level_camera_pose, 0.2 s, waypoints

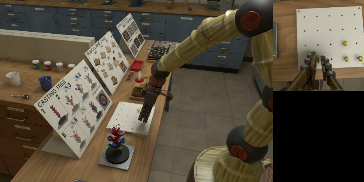R 38 688 818, -23 97 6, 24 0 97, 13. Base. Camera 1594, 0 55 84, 100 0 0
R509672454477597506524500597013 B500500500

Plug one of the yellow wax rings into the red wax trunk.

R510674454477597506524500597013
